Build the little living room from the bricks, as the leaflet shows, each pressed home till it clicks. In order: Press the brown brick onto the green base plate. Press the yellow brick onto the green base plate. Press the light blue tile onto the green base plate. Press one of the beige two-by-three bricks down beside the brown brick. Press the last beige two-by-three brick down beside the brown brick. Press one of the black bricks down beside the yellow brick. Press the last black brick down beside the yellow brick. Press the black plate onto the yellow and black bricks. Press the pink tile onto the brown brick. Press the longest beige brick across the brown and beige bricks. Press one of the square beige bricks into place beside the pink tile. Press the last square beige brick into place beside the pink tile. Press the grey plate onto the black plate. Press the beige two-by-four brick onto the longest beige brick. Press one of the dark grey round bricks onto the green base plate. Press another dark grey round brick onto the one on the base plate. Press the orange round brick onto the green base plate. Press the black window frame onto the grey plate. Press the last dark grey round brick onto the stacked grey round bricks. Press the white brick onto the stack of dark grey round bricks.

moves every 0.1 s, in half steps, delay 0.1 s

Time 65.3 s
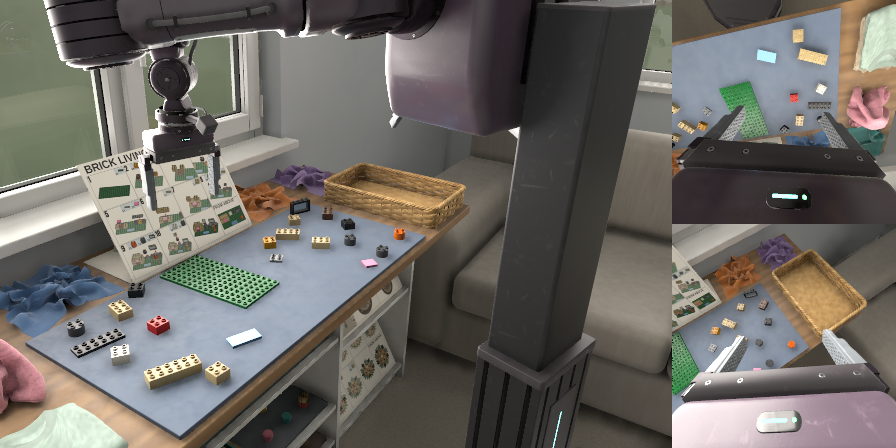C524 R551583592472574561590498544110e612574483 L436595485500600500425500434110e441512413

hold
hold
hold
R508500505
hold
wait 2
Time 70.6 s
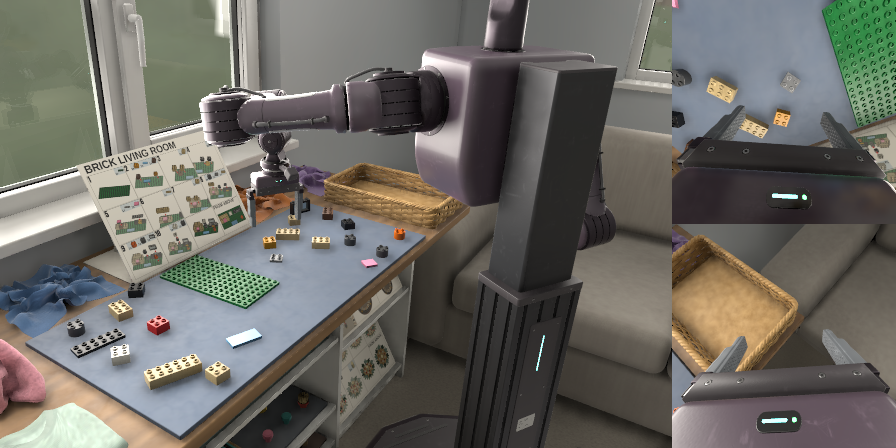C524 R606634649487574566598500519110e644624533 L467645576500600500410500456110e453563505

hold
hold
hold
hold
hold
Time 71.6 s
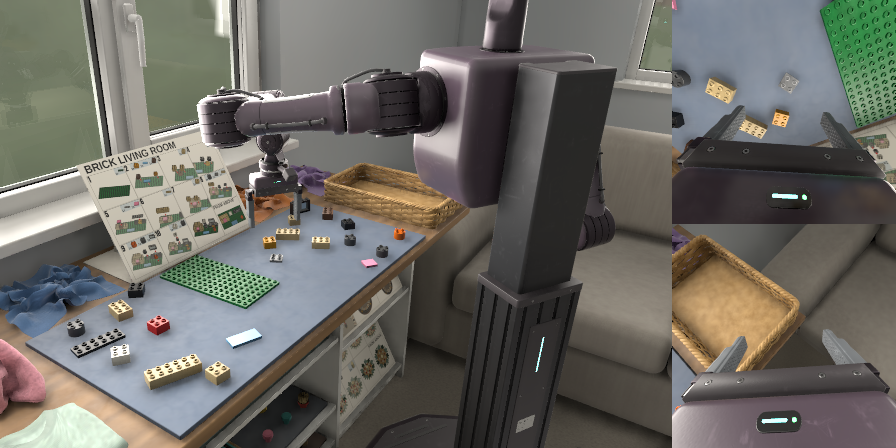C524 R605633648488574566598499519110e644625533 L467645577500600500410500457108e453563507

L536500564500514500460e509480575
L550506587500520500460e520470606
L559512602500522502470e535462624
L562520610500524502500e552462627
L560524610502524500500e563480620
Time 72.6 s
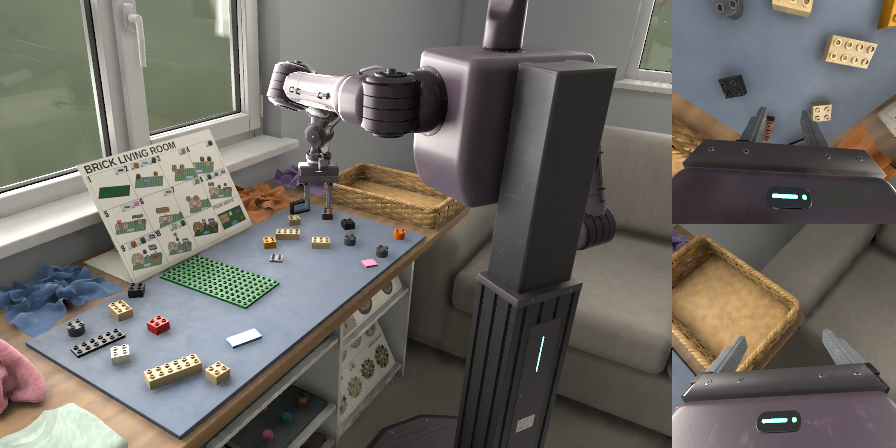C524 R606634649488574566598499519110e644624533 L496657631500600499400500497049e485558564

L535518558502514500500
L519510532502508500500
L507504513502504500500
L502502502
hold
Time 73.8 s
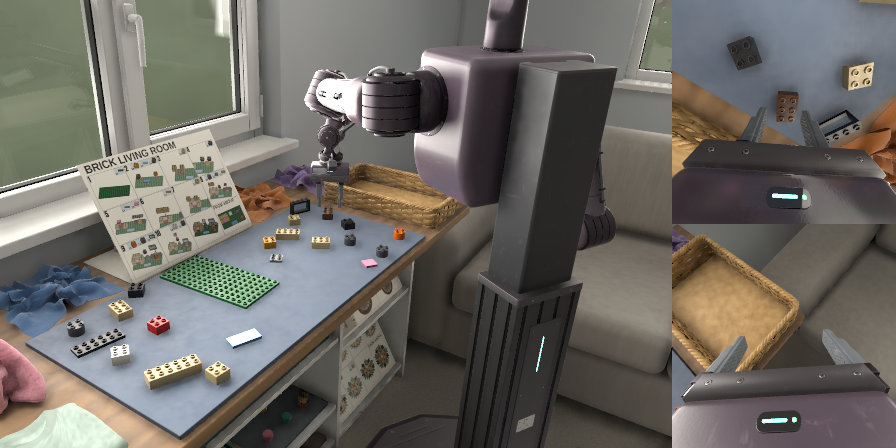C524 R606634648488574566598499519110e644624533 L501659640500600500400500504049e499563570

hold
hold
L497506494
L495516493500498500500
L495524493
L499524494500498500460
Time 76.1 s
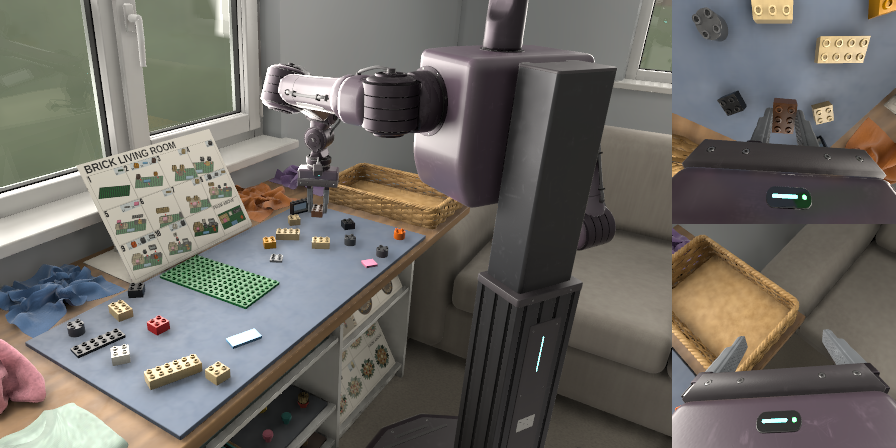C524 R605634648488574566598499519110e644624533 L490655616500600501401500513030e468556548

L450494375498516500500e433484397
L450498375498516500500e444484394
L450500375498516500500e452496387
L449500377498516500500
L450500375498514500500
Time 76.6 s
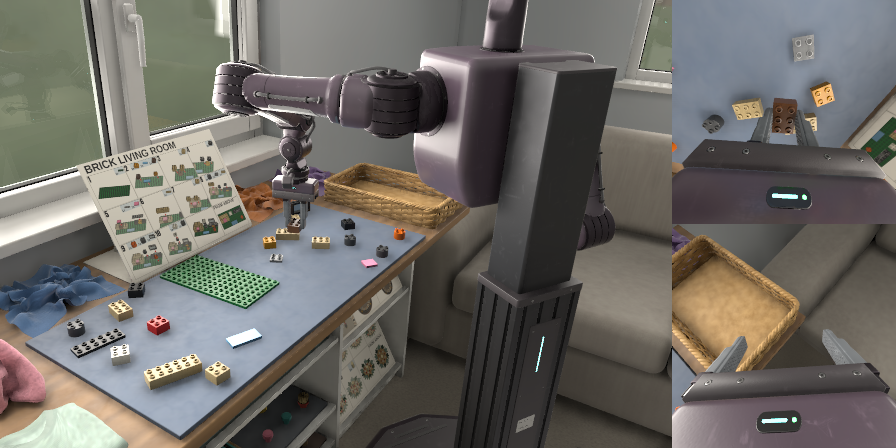C524 R605634648488574566598499519110e644625533 L476654582500600500404500528030e453553515

L451500377500514500500
L451502377500516500500
L451504377500516500500
L453512381500514500500
L454520387498514500500
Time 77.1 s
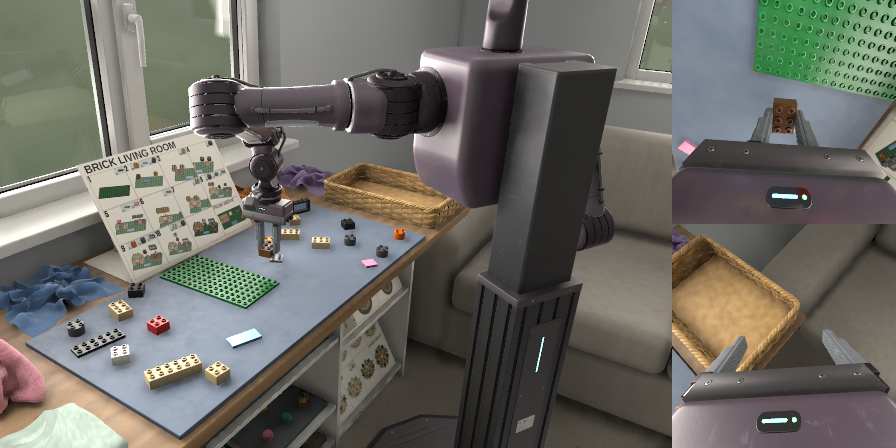C524 R605633648488574566598499519110e644625533 L462655548500600501409500542030e455555478

L463522404498512502500
L473520427500510502500
L484514456500506500500
L492506479
L499500492
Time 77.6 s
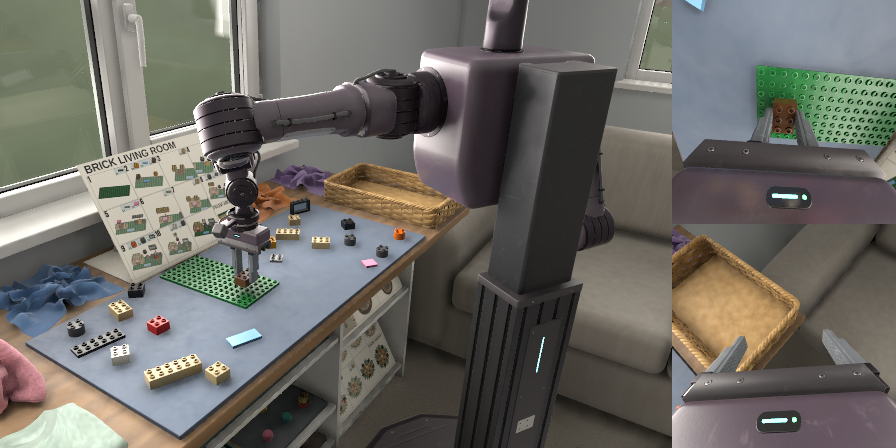C524 R605633648488574566598499519110e644625533 L454660528501600500413500550030e462556464

hold
L502498498
hold
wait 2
L502498502
L504498504
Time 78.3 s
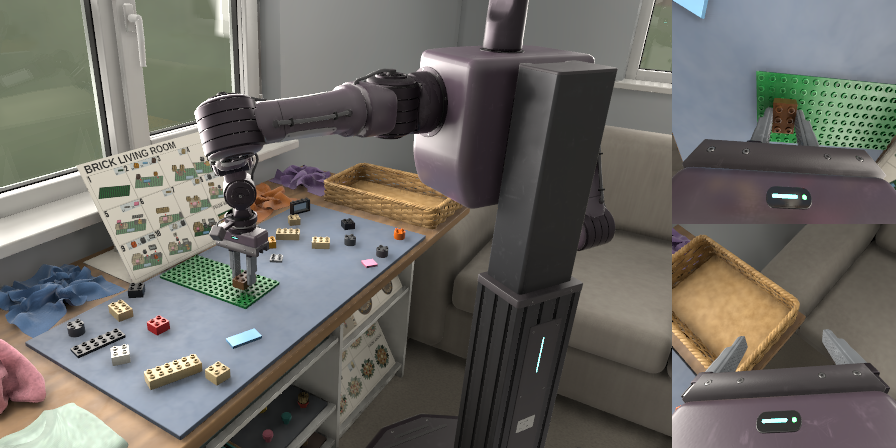C524 R605633648488574566598499519110e644625533 L454660528501600500413500549030e462556464

hold
hold
hold
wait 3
L500502498500502502500
L498508498
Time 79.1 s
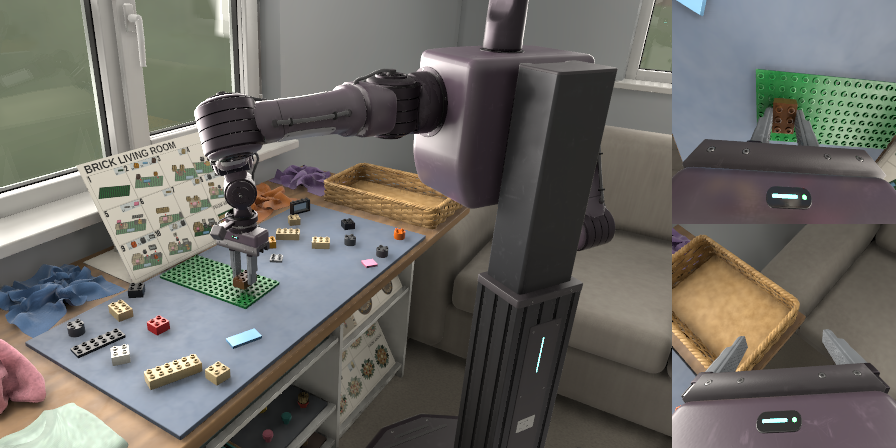C524 R605633648488574566598499519110e644625533 L454660528500600500413500550030e462556464

L498510498
L500510500
L502508500
L502506498
L502502496
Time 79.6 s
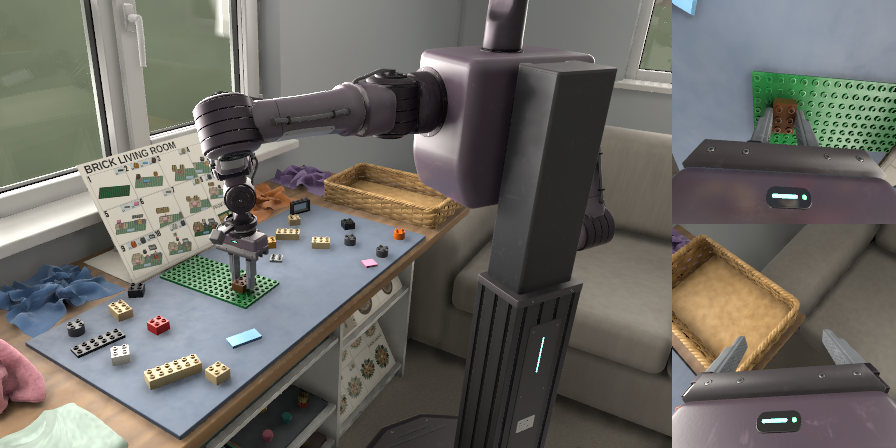C524 R605633648488574566598499519110e644625533 L453663528500600500413500550030e461556465

L501500494
L504500496
L508500499
L506500503
L503500506
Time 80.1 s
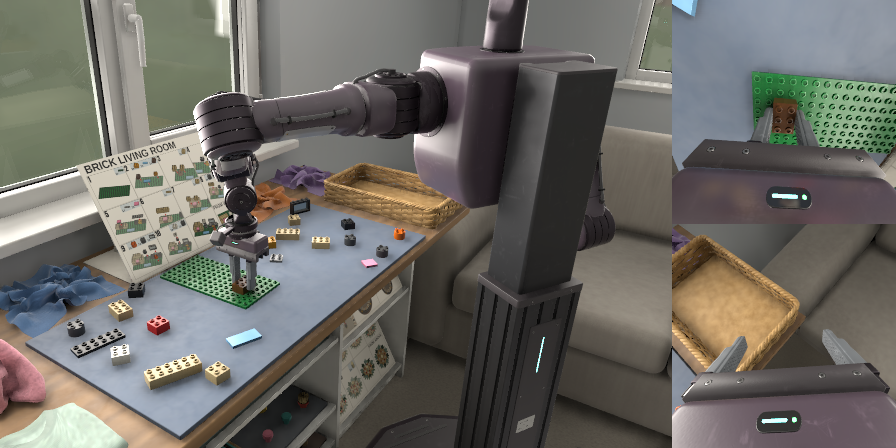C524 R605633648488574566598499519110e644625533 L454664528500600500413500550030e461556465

L500500504
L496500500
L498502498
L502504496
L502514496
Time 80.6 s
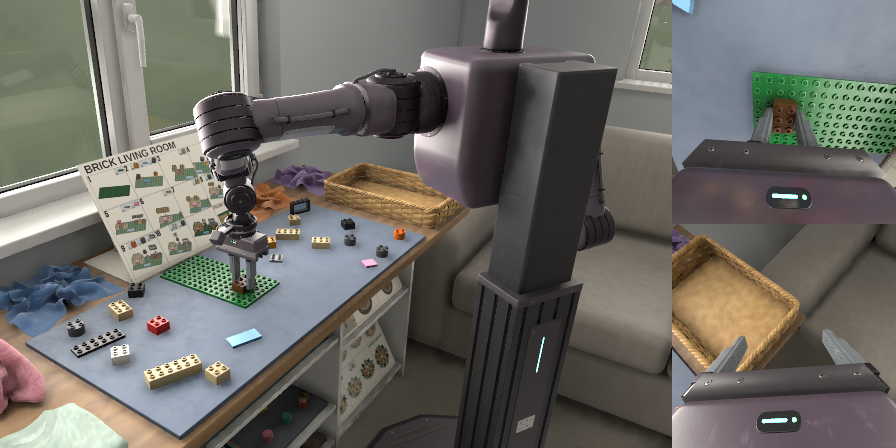C524 R605633648488574566598499519110e644625533 L453664529500600500414500550030e461556466

L502524496
L502522496
hold
hold
hold
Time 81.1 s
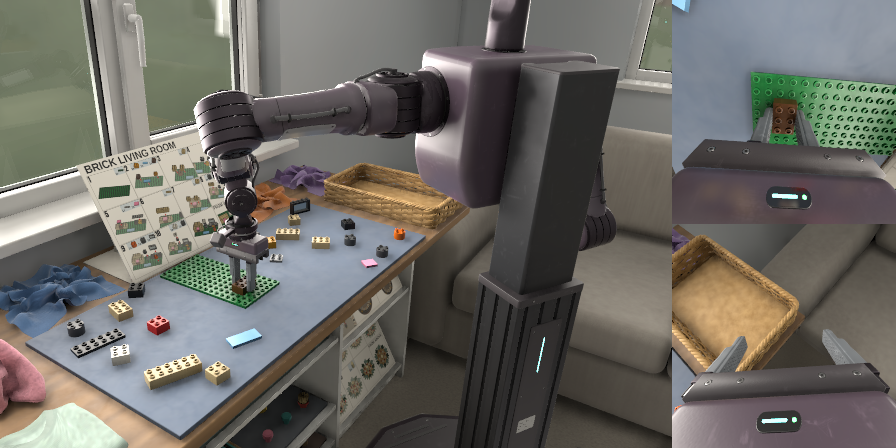C524 R606634648488574566598499519110e644625534 L453665529499600500414499550031e460556467

L502506496498500500515
L502498498498500500508
L502496498
hold
hold
L504496500
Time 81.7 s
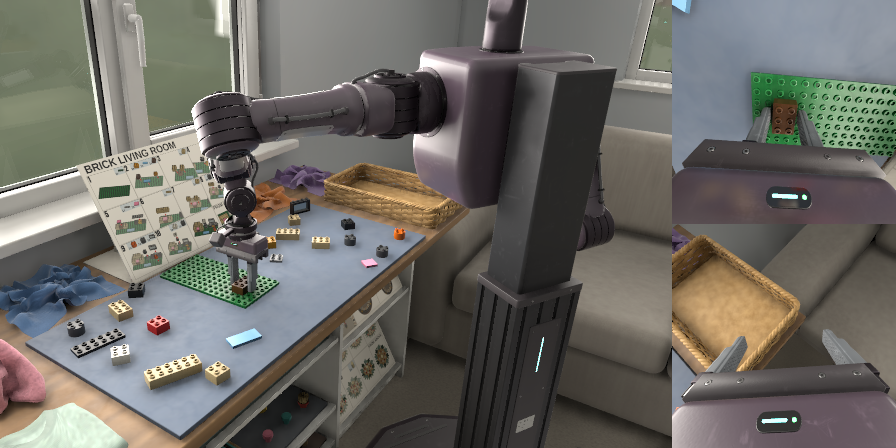C524 R605633648488574566598499519110e644625533 L453665528500600499414500550038e460556466

hold
hold
hold
L502490500
L502480500
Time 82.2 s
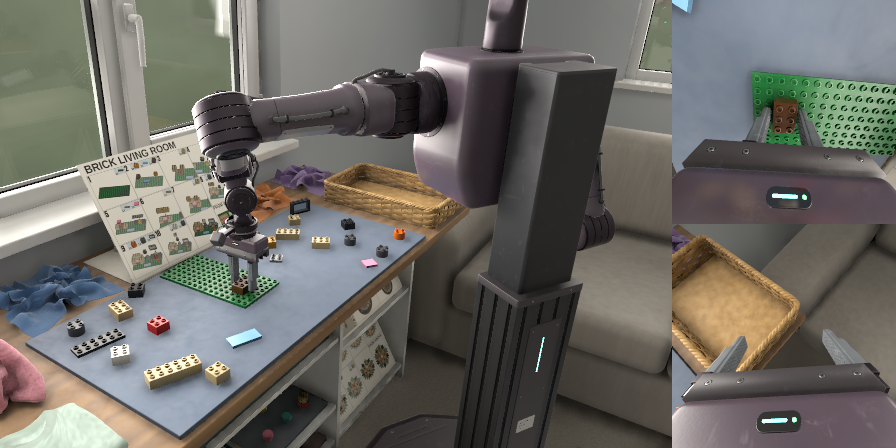C524 R605633648488574566598499519110e644625533 L453664529500600499414500550038e460556466

L503462506502498500500
L504448516502494500510
L510442541500484500500
L515442572500474500500
L517456600500466500500
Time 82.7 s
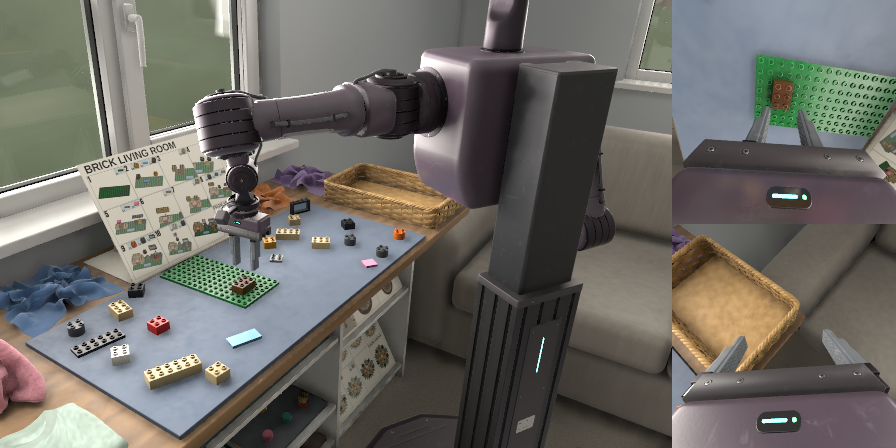C524 R605633648488574566598499519110e644625533 L455651538499600501408499540049e459555469

Re502500500 L519474618500458498500e459484619
L522500627500454498500
L520522626500454502500
L523540619500456500500
L522540613500458500500
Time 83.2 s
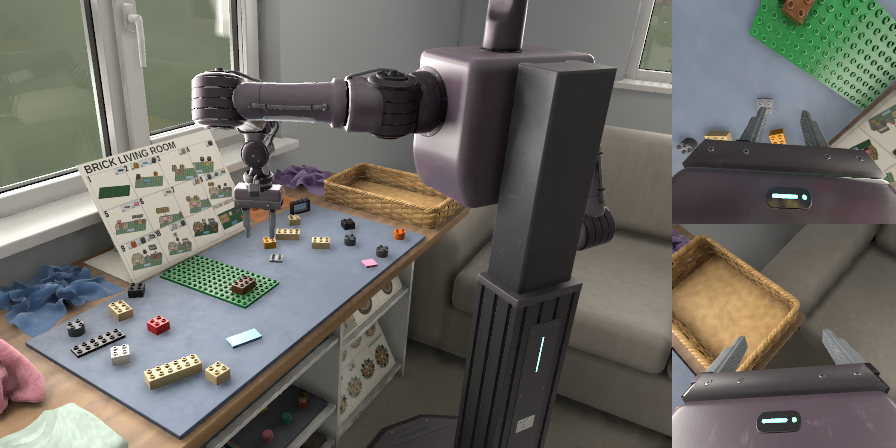C524 R605634648488574566598499519110e644624533 L460653572500600500400500499048e452553505

L518534590500466500500
L514526568502476500500
L508516539502484500500
L504506516502492500500e506502521
L502500504e503494512
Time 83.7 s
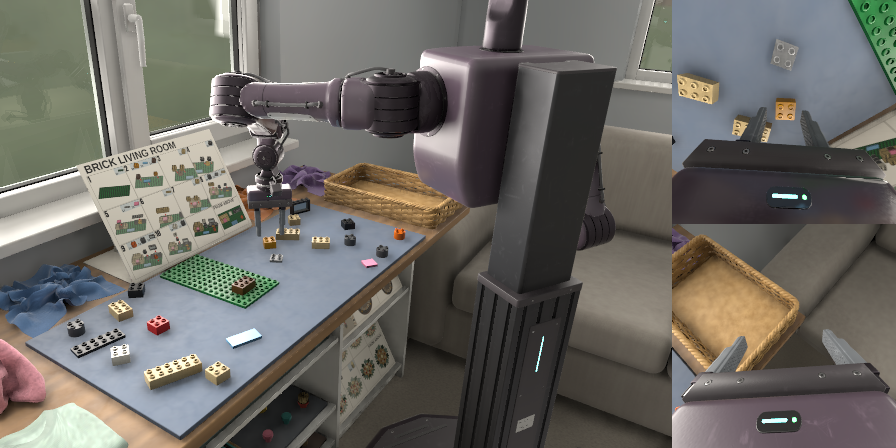C524 R605634648488574566598499519110e644624533 L463659588500600500402500478048e455557522

Le501496508
hold
hold
L498506498500498500500
L496516496500496500500
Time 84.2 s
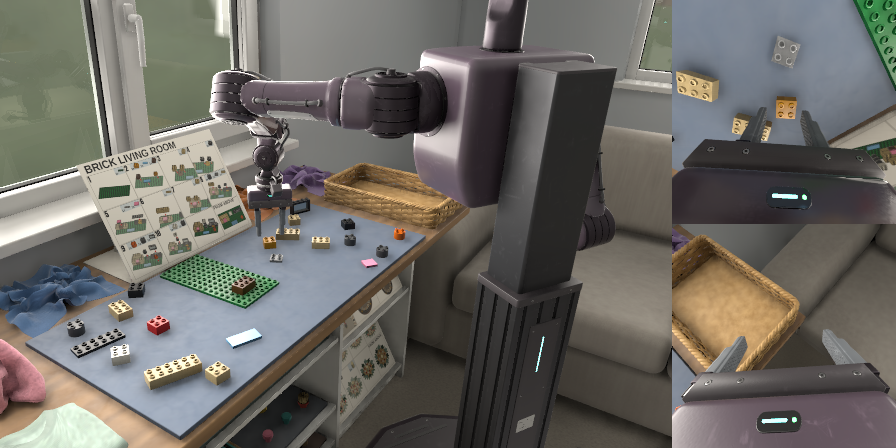C524 R605633648488574566598499519110e644624533 L462660588500600500403500478048e455557523

L498524496500496502500
L500524498500498502460
L502518498500498500460
L500510498500498500460
hold
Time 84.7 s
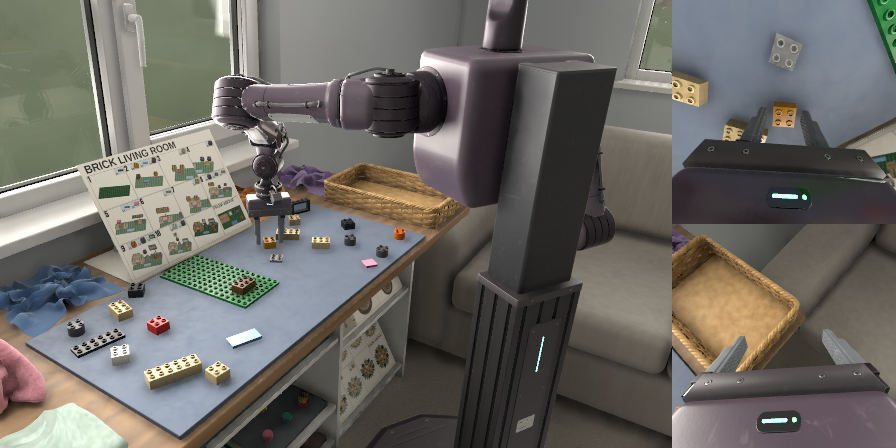C524 R605634648488574566598499519110e644624533 L462666588500600500403500475048e456559524

hold
L502498498500500500460
hold
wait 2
L497492494502504500500
L489486485502508500500
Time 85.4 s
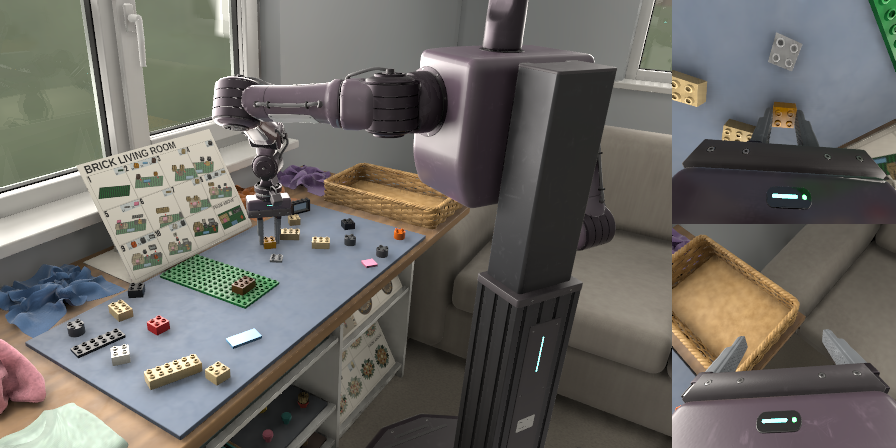C524 R605634648488574566598499519110e644624533 L462666588500600500403500475030e455559523

L467474467500516500500
L445462447500526500500
L425464425500536500500
L412472411500544500500
L406484407500548500500
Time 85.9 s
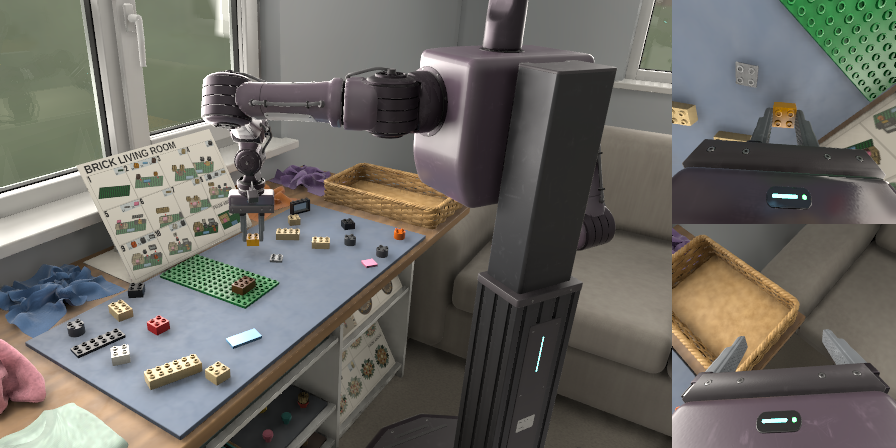C524 R605634648488574566598499519110e644624533 L447658574500600501400500499030e452554505

L404494407500548502500e498490434
L408498409498546502500e503492448
L413500418500542502500e502496458
L430506431500536500500
L449512449500528500500
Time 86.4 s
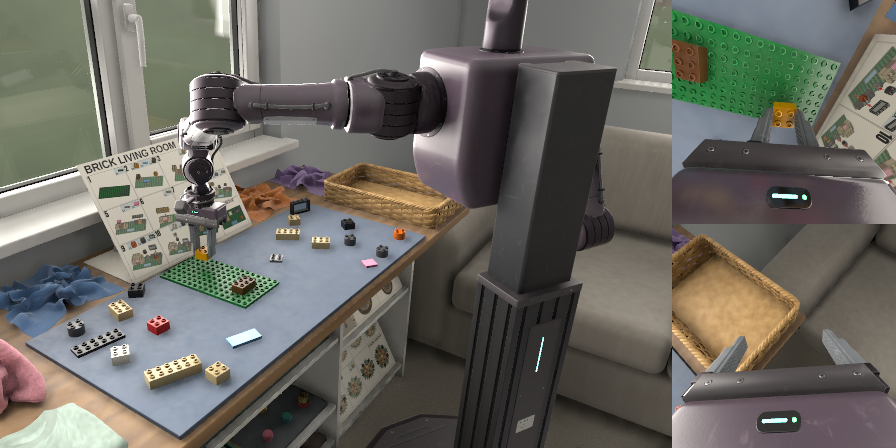C524 R605633648488574566598499519110e644625533 L422657550500600501409500541030e453553491

L471516467498516502500
L487514485500508502500
L496508496
hold
hold
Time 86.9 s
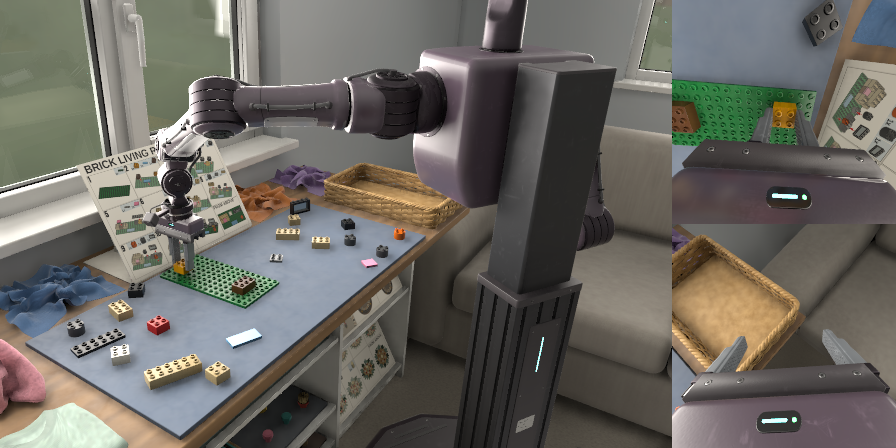C524 R605633648488574566598499519110e643625533 L416661544500600500414500551030e453554491

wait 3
L502504498
L504510498498498500500
L504510498
L502506500
L504502498
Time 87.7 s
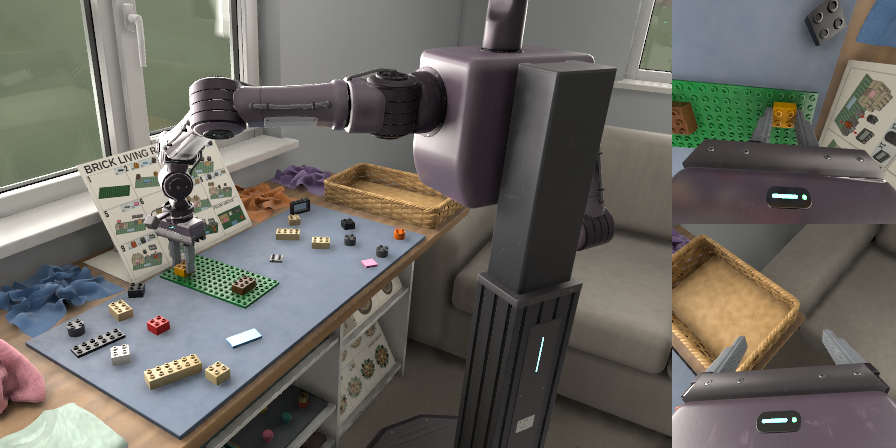C524 R605634648488574566598499519110e644625533 L416663544500600500413500550030e452555492

L506500497
L506500501
L502500504
L498500504
L496500500
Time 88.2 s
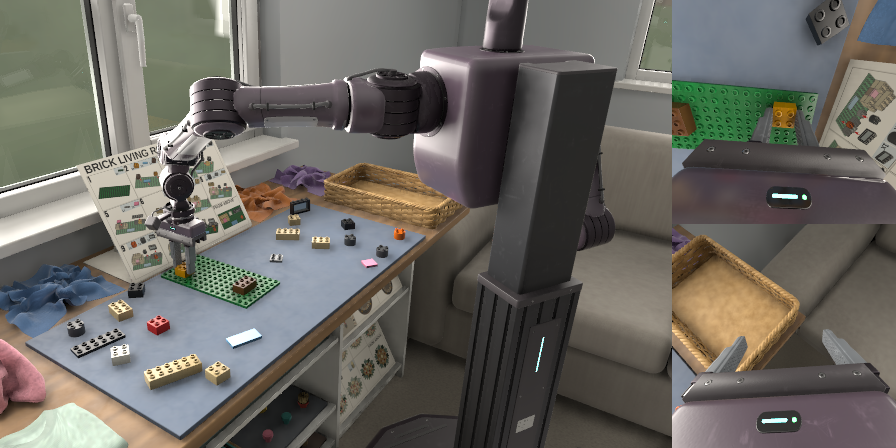C524 R605633648488574566598499519110e644625533 L416663544500600500413500550030e452555493

L499500494
L501500492
L505502494
L506506499
L506512499
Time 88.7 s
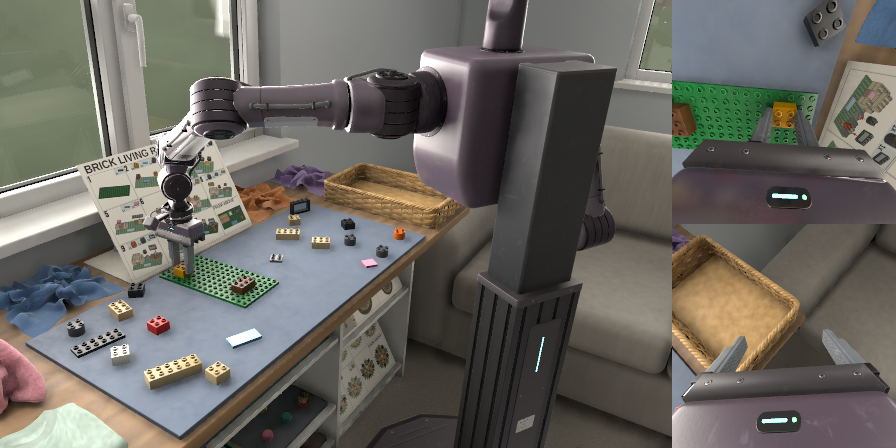C524 R605633648488574566598499519110e644624533 L415663544500600500413500550030e452555492

L506520499
L504518498
hold
hold
L504506498500500500515
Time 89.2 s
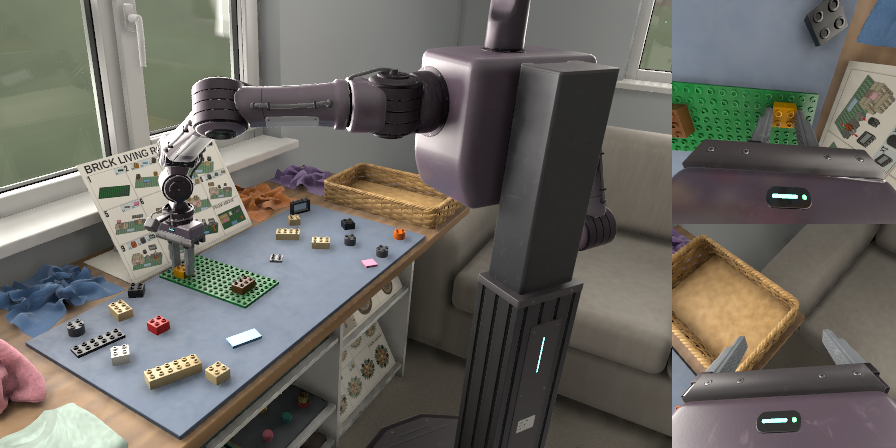C524 R606634648487574566598499519110e644624533 L415664544499600500413500550030e452555493

L502500498500500500508
L502498498
hold
hold
hold
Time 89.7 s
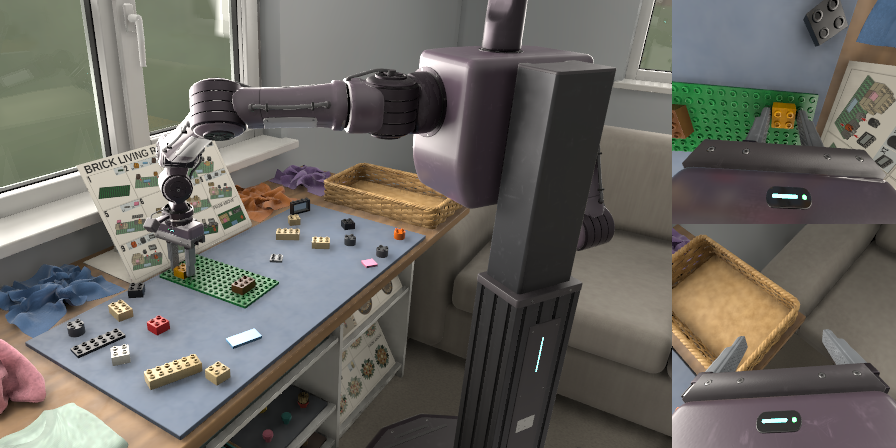C524 R605633648488574566598499519110e644625533 L415664544500600500413500550038e452555492

hold
hold
L502492500
L502486500
L502474498
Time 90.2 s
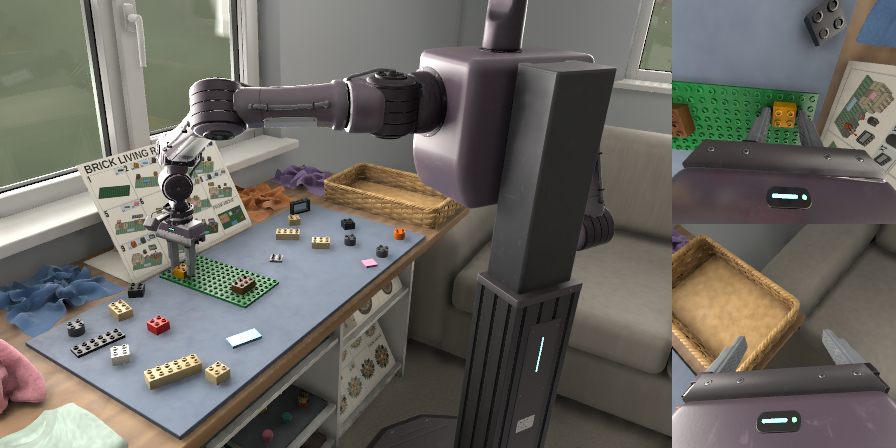C524 R605633648488574566598499519110e644625533 L415663544500600500413500550038e452555492

L504464498500500500510
L507466495500502500500
L513476485500504500500
L530486463500506500500
L546494440500512500500
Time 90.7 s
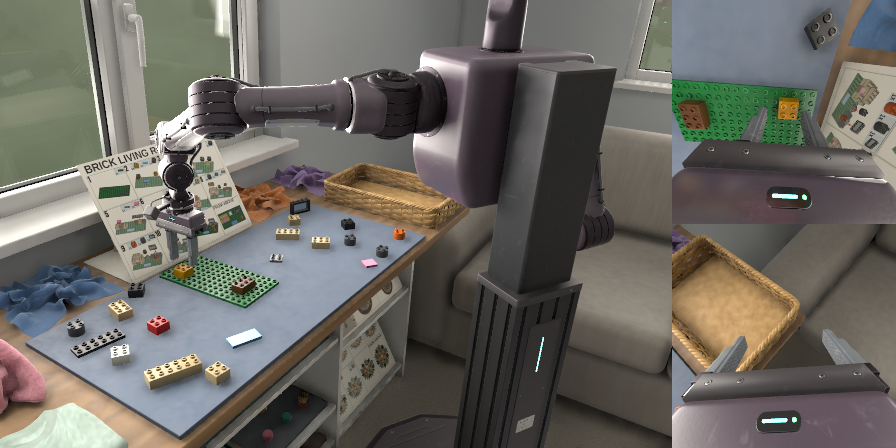C524 R605634648488574566598499519110e644625533 L418656540500600500415500552048e454554484

L562498415500516500500
L574498400500520500500
L578498395500522498500
L578500395500522498500
L578500395500520500500e584508399
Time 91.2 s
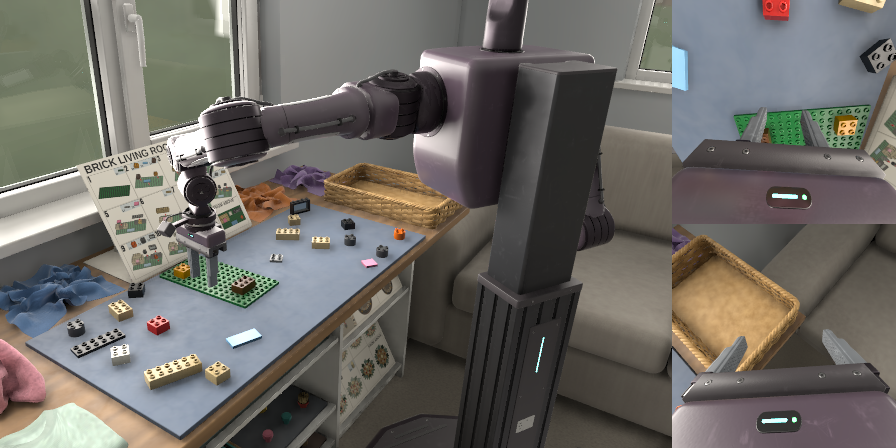C524 R605633648488574566598499519110e643625533 L437656514500600500426500567048e469557454

L578500397500520500500e593502406
L578504401500520500500e596496423
L571510404500520500500e594486437
L558514421500516500500e579482453
L544512442500512498500e557484469
